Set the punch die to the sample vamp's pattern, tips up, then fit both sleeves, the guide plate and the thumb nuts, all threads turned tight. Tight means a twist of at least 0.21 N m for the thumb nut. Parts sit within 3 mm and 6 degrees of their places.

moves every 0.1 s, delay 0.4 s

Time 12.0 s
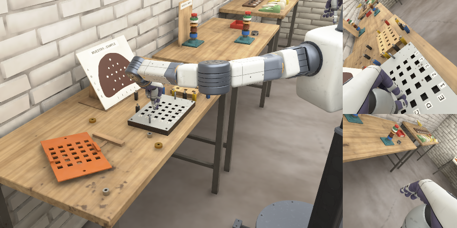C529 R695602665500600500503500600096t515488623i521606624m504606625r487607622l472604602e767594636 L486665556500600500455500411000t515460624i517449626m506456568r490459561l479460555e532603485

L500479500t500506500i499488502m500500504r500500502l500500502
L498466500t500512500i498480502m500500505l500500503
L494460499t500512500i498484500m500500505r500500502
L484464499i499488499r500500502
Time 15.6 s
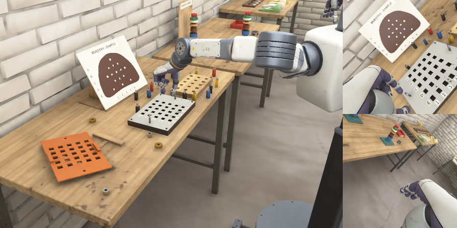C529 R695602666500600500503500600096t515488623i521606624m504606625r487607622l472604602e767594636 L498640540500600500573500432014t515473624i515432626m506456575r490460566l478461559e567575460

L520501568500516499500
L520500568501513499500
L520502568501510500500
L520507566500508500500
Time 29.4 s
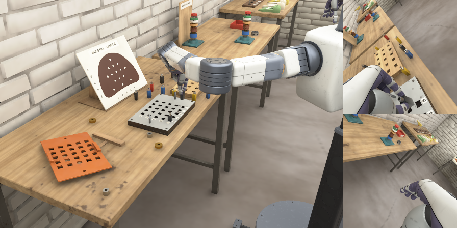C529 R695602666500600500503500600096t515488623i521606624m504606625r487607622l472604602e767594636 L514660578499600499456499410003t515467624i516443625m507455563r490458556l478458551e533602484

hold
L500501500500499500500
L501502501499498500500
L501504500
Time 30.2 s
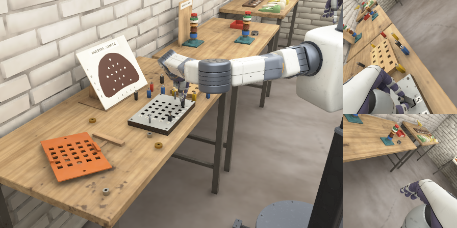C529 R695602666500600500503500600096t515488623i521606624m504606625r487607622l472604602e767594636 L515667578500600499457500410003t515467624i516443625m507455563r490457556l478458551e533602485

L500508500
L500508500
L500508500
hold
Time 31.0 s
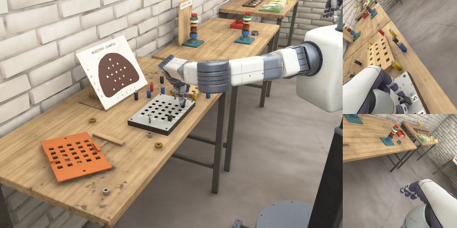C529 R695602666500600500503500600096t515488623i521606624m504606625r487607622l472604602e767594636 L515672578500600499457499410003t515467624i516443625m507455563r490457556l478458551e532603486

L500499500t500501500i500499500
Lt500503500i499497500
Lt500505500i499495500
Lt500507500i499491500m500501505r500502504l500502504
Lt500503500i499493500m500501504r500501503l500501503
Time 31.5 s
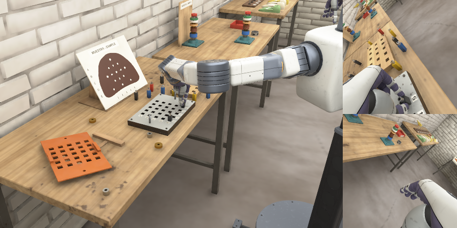C529 R695602666500600500503500600096t515488623i521606624m504606625r487607622l472604602e767594636 L515672578500600499457499410004t515468624i516443626m507455563r490457556l478458551e532603486

Li500496500m500501508r500502507l501502506
Lm500500504r500501504l500501503
L500491500m500499504r500500504l500500503
L500478500m500500502r500500502l500500502
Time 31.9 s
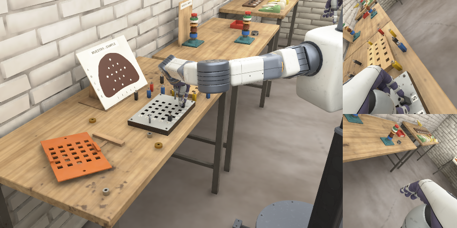C529 R695602666500600500503500600096t515488623i521606624m504606625r487607622l472604602e767594636 L515672578500600499457499410011t515473624i515437626m507455564r490457556l478458551e532603486

L503464504500502500500m499500502r500500502
L509455510500504500500m499500502
L522461524500510500500m500500502r500500502l501500501
L536477539500517500500m500500502r500501501
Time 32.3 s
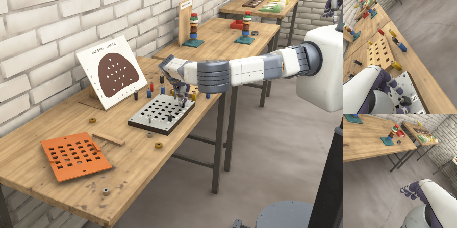C529 R695602666500600500503500600096t515488623i521606624m504606625r487607622l472604602e767594636 L515671578500600499457499410014t515474624i515433626m507456570r490459563l478460556e532603486

L546492549500523499500r500501501
L548499552500526499500r500501501l500501501
L545505548500526500500e482526558
L539511542501523500500e487520556
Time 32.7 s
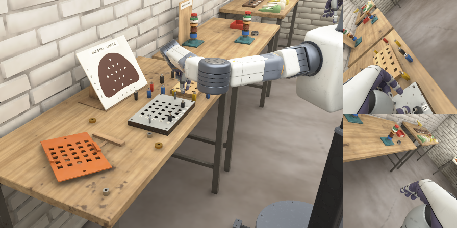C529 R695602665500600500503500600096t515488623i521606624m504606625r487607622l472604602e767594636 L518656582500600499452499412014t515474624i515433626m506456573r490459565l478460558e531603486

L531518532501518500500e493516544
L523524523500513500500
L514525514500509500500
L506523506500505500500
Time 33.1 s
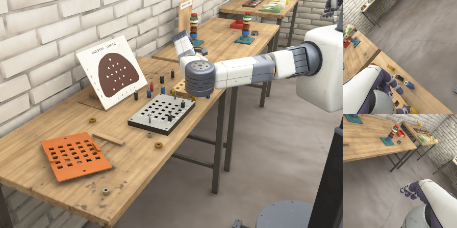C529 R695602666500600500503500600096t515488623i521606624m504606625r487607622l472604602e767594636 L536655601500600499426500433014t515473624i515433626m506456574r490460566l479461559e523613507

L502515502
hold
L500502500
hold
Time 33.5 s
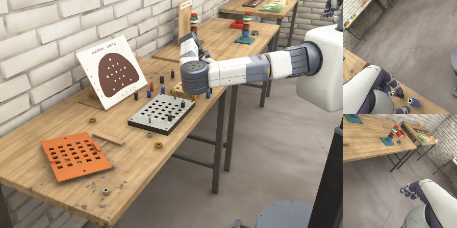C529 R695602666500600500503500600096t515488623i521606624m504606625r487607622l472604602e767594636 L545663611500600499414499449014t515473624i515433626m506456574r490460566l479461560e521619521

hold
L499507500501501500500
L500514500
L500518500500501500500
L500516500
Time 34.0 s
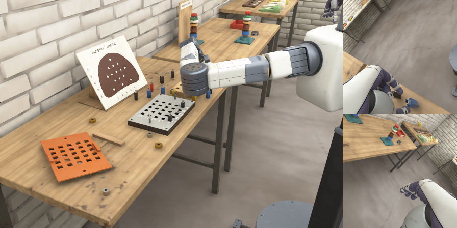C529 R695602666500600500503500600096t515488623i521606624m504606625r487607622l472604602e767594636 L546667611500600500413500450014t515473624i515433626m506456574r490460566l479461560e521621522

L500511500
L500507500
hold
L500501500
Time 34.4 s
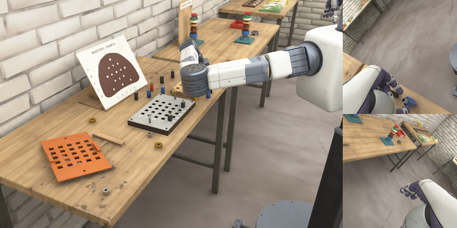C529 R695602666500600500503500600096t515488623i521606624m504606625r487607622l472604602e767594636 L546671611500600500413500451014t515473624i515433626m506456574r490460566l479461560e521622521

hold
hold
Lt500495500i500506500
hold
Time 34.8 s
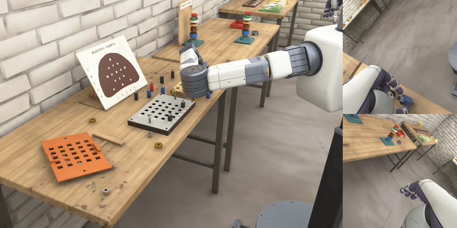C529 R695602666500600500503500600096t515488623i521606624m504606625r487607622l472604602e767594636 L546674611500600500413500451014t515473624i515433626m506456574r490460566l479461560e522623522

Li500506500
Lt500496500i500506500
Lt500496500i500506500
Lt500496500i501506500
Lt501498500i501504499
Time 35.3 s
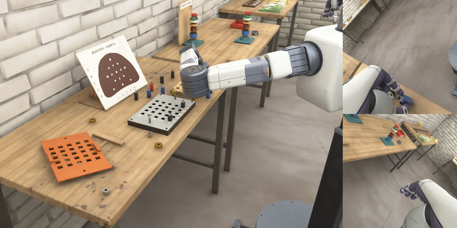C529 R695602666500600500503500600096t515488623i521606624m504606625r487607622l472604602e767594636 L546674611500600500413500451007t515470624i515438626m506456574r490460566l479461560e522623522

Lt501494498i501508497m500500499r500500498l500499499
Lt501490497i502510496m500500497r500500497l501500497
Ll501499497
L500493500t501488497i502510497m500500497r500500497
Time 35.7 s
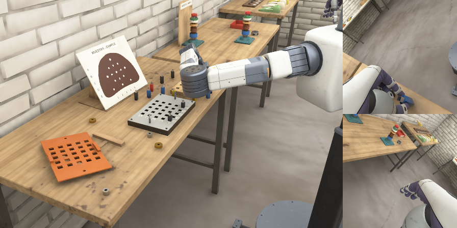C529 R695602666500600500503500600096t515488623i521606624m504606625r487607622l472604602e767594636 L546674611500600500413500451003t515468625i516442627m506456574r490460566l479461560e522623522

L499481500500499500500t501489497m500500497r500500497l501499497
L493466497500497500500m500500497
L484457491500494500500i501511496m500500497r500500497l500500498
L469457484500491500500m500500497r500500497l500500498
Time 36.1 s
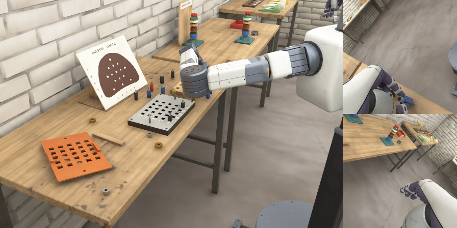C529 R695602666500600500503500600096t515488623i521606624m504606625r487607622l472604602e767594636 L546674611500600500413500451003t515467624i516443626m506456571r490460563l479461557e522623522

L454467477500488500500
L442480472500486500500m500500497r500499498l500499498
L437491469500484500500
L437498468500483500500
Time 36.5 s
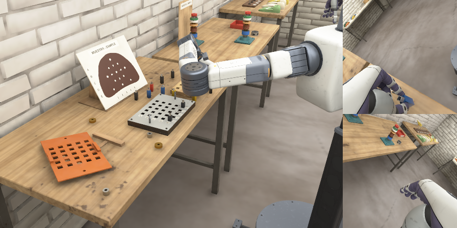C529 R695603666500600500503500600096t515488623i521606624m504606625r487607622l472604602e767594636 L542661609500600500416500447002t515467624i516443626m506456568r490460560l479460554e521620519

L436500468500483500500m500499498r499499499l500499499
L436500468500484500500
L437501469499485500500
L441504471499486500500m500500499r500499499
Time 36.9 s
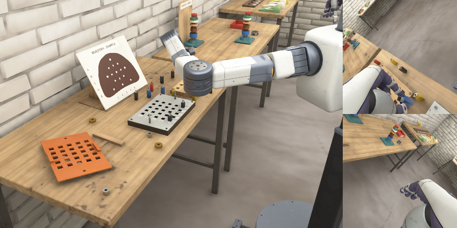C529 R695602666500600500503500600096t515488623i521606624m504606625r487607622l472604602e767594636 L520654599500600500427500431002t515467625i516443626m506456565r491459558l479459552e523614509

L448508474499488501500
L458514479500491501500
L468520484500493501500
L480523491
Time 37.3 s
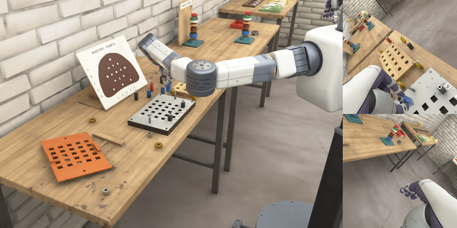C529 R695602665500600500503500600096t515488623i521606624m504606625r487607622l472604602e767594636 L496654586501600500444500417003t515467625i516443626m506455563r490459557l478458551e524611502

L490523495499497501500
L497517499
L500509500
hold
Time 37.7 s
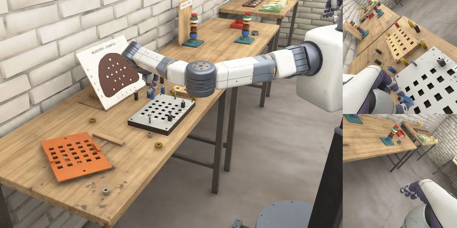C529 R695602665500600500503500600096t515488623i521606624m504606625r487607622l472604602e767594636 L480660578500600500454500411003t515467625i516443626m506455563r490458556l478458551e524612503

hold
L500500500
hold
L500502500
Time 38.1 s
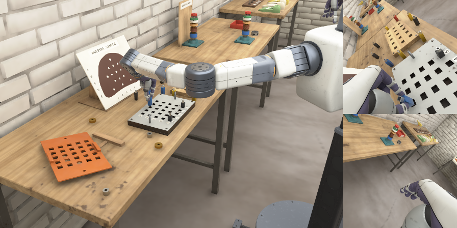C529 R695602666500600500503500600096t515488623i521606624m504606625r487607622l472604602e767594636 L479666578500600500456500410003t515467625i516443626m506455563r490458556l478458551e524614503

L501503501500499499500
L501505501
L500505501
L500505500
L500506500
L500507500e500497499
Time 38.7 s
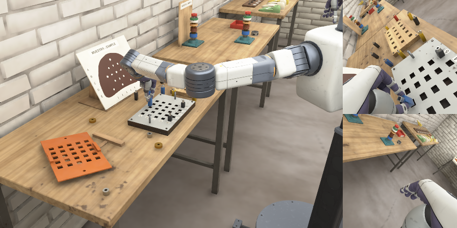C529 R695602666500600500503500600096t515488623i521606624m504606625r487607622l472604602e767594636 L479667578500600500456500410003t515467625i516443626m506455563r490458556l478458551e524614503

L500508500
L500508500
L500508500
L500505500
